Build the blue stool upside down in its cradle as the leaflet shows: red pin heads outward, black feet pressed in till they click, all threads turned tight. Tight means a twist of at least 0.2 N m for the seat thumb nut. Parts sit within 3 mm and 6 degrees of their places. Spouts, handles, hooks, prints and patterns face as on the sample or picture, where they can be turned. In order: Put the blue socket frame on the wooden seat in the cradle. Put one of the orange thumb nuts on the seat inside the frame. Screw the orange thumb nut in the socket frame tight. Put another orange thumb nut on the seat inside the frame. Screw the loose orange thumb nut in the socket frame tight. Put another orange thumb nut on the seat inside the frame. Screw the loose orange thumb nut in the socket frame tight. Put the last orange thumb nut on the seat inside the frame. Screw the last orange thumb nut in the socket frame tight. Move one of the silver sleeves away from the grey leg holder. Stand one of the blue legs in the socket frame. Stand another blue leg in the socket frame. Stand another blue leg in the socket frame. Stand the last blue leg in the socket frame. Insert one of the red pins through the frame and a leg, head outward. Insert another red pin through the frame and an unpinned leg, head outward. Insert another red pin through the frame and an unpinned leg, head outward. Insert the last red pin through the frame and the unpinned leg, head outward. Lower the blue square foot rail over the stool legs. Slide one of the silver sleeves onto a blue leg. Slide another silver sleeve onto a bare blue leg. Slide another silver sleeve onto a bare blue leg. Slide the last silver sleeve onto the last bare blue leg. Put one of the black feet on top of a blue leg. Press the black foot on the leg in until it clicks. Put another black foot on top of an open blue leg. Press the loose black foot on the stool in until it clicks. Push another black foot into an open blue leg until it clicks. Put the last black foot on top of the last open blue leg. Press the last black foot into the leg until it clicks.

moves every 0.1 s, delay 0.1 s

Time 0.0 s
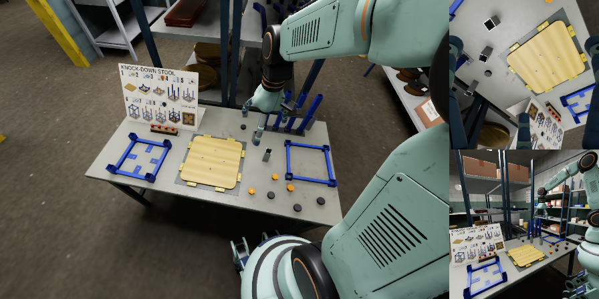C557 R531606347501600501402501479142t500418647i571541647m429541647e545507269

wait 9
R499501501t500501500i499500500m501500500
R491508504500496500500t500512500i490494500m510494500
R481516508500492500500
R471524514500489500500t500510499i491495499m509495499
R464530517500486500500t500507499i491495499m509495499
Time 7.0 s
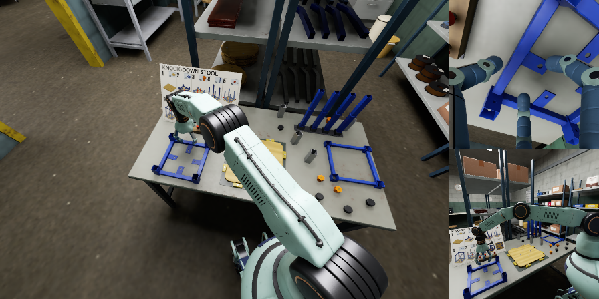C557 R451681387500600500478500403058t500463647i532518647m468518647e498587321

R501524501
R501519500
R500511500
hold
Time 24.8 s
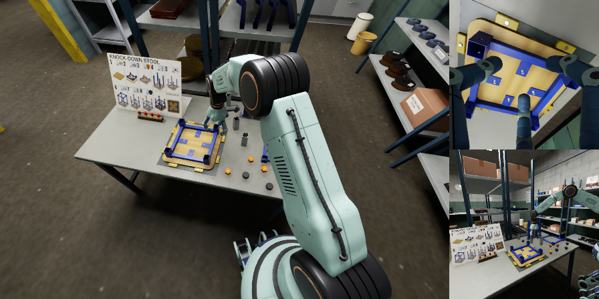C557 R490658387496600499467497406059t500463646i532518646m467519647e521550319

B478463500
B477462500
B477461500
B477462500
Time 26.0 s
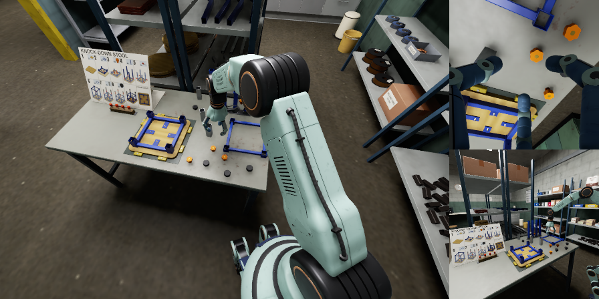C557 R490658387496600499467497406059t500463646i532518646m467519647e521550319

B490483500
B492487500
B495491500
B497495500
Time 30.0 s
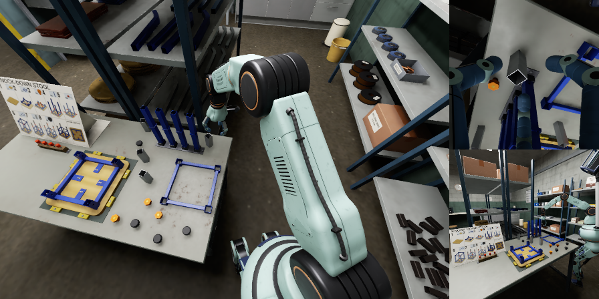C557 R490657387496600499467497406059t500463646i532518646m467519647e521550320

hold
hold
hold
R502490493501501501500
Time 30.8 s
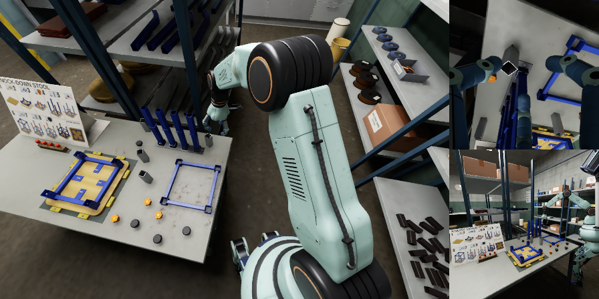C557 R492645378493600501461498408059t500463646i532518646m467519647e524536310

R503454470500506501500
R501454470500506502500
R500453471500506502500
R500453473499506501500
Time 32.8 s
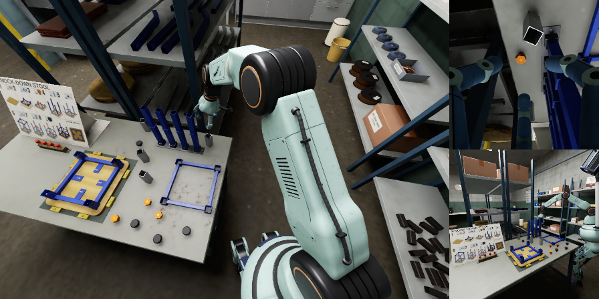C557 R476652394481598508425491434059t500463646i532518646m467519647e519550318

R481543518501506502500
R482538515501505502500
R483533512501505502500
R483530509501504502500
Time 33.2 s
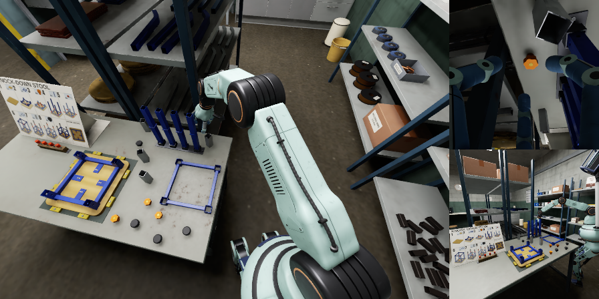C557 R469669401479597510420489441059t500463646i532518646m467519647e514566325

R483527507501503502500
R485522505500503502500
R488518504500503502500
R493511502
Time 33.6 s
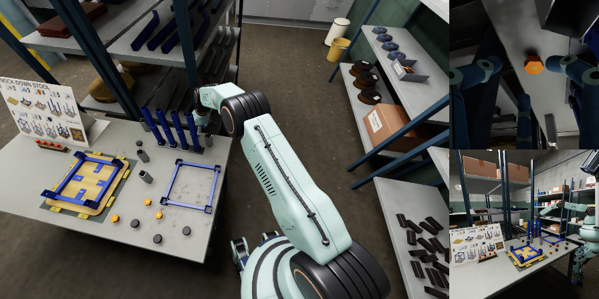C557 R462679403477597511418487444059t500463646i532518646m467519647e510578327

hold
hold
hold
R498500499501496502500t500504500i496498500m504497500
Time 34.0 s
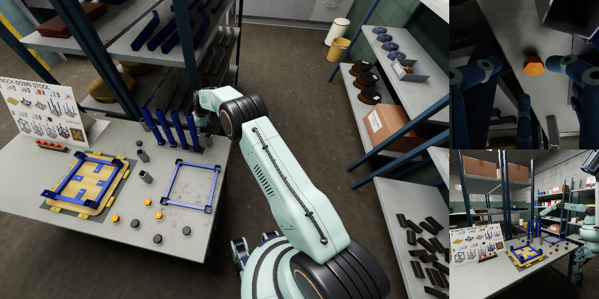C557 R461679403477597512418487444059t500463646i532518646m467519647e510579327

R495500498501491504500
R494499498502488505500t500504500i496498500m504498500
R493500497502487506500t500504500i496498500m504498500
R494499497502488506500t500504500i496498500m504498500
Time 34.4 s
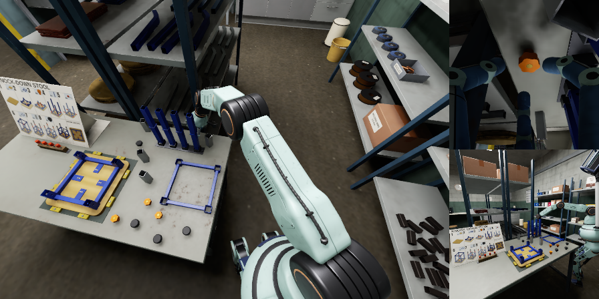C557 R459679402468594510429483432049t500467646i528516646m472516647e511578327

R496500498502491505500t500502500i497498499m504498499
Rt500511497i486492495m515492495
R499500499t500503499i495497498m505497498
R499500500500499500500t500510497i488493496m512493496
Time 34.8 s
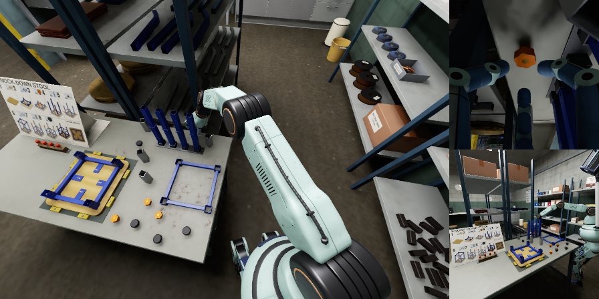C557 R457679402464593509435481426028t500476645i518511644m482511644e512578328

Rt500496502i507504503m493504503
Ri507504503
R500501500
R500509499499501500500t500497501
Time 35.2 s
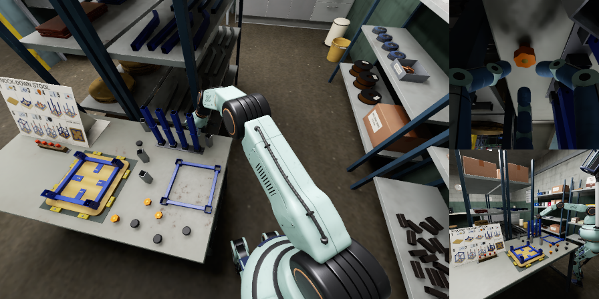C557 R457679402464593508436482425039t500472646i524514646m477514646e512579328

R500518498
R500521499
R500518500
R500511500
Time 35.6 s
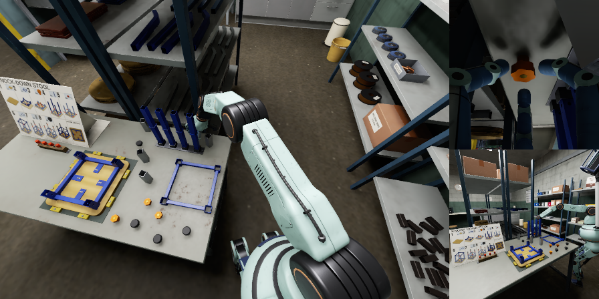C557 R457687401464593508436481426041t500471647i525514646m475514647e511585329

hold
hold
hold
Rt500512500i490494500m510494500
hold
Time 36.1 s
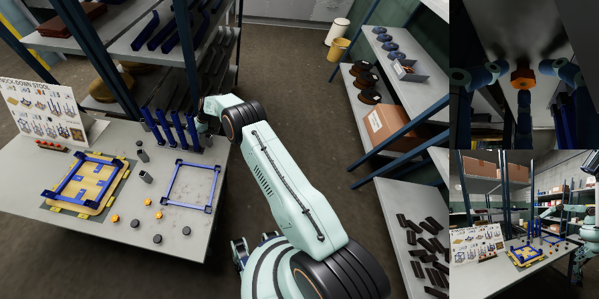C557 R457688401464593508435481426041t500471647i524514646m475514647e511585329

Rt500504499i496498499m505497499
Rt500513493i483490490m518490490
Rt500525485i470483478m530482477
Rt500530481i464480471m535480471
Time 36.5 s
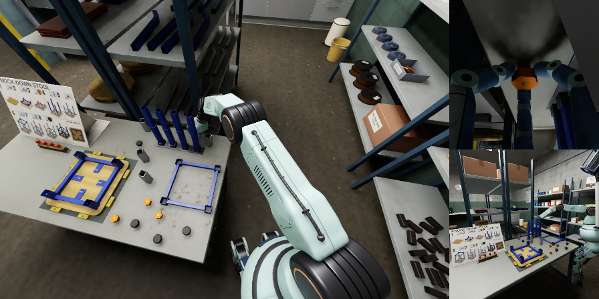C557 R457688401464593508435481426023t500480646i518509646m484510645e511585329

R501493500t500530481i463480470m535479471
R502482500500499500500t500530481i463480469m534479472
R505473499i462480469
R511469496499498500500
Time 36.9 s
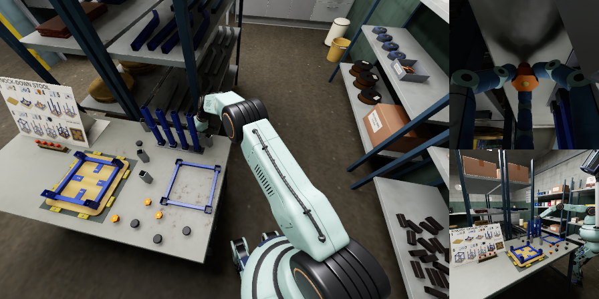C557 R458683401463593508436481425021t500482645i518509645m485510644e512579328

R516466493499498500500
R520466489500498500500
R525465484500497500500
R530464479499496500500
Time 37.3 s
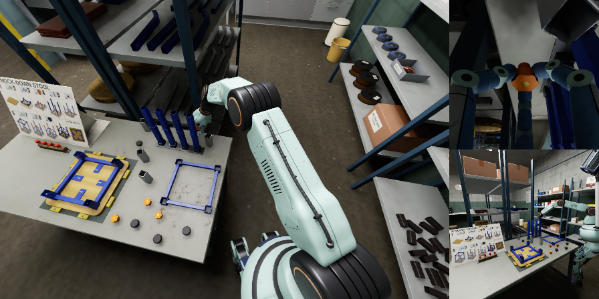C557 R465669397463593507438481424021t500482645i518509645m485510644e518562325

R534465476499497499500
R537468474500497499500m533478473
R537471471499496500500
R538473470499496500500
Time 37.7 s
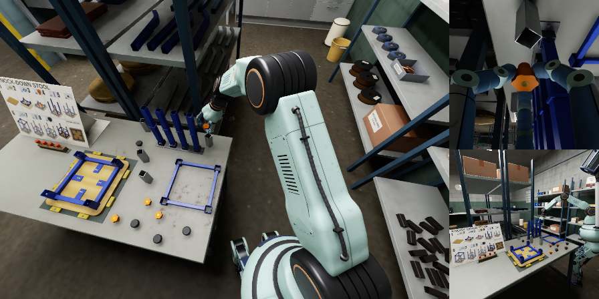C557 R480654386463593505442481421021t500481645i517509645m485509644e527542316

R539475469499497499500
R539477468499497499500
R540479468499496500500
R541480467499496500500
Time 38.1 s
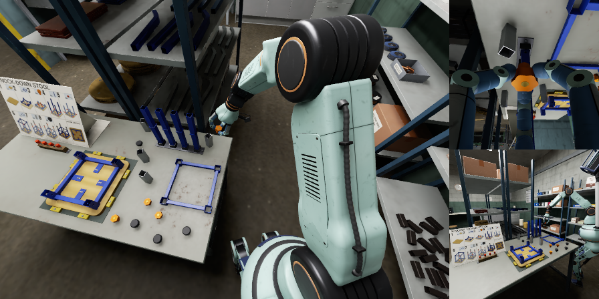C557 R497643372463593503446481418021t500481645i517509645m485509644e536528305

R541481467499496500500
R540482468499496499500
R534486477500497499500
R524490490500497500500
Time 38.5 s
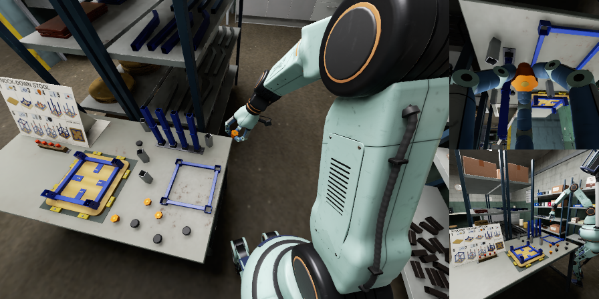C557 R514635359463593501450481415021t500481645i517509645m485509644e543518293

R505499508499496500500
R481512525499496499500
R466521533499497499500
R462525533500497500500
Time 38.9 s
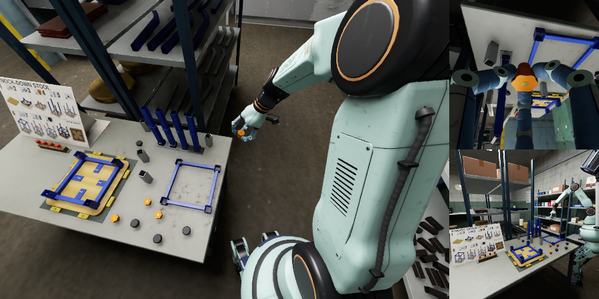C557 R512637364463593499454481413021t500481645i517509645m485509644e541524301

R462527531
R462528529501499501500t501530481i462480468m532478473
R462529528
R463530526500500500500
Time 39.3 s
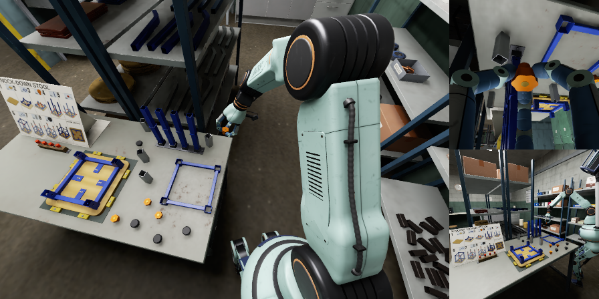C557 R496649377463593497457480412021t500481645i517509645m485509644e533538314

R468527522
R476521516
R485513510
hold
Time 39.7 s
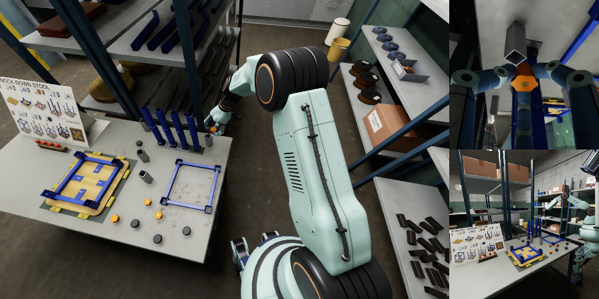C557 R484659385463593497457480412021t500481645i517509645m484509644e527550321

R498501501
hold
R500500500
R500499500501500500500 B497501500
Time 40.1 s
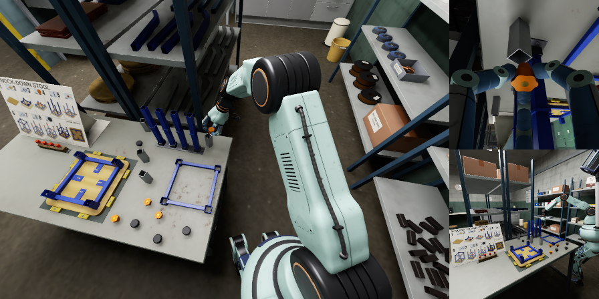C557 R483660386463593497457480412021t500481645i517509645m485509644e526550321

B489502500
R500499499 B477503500
B464505500
B454507500
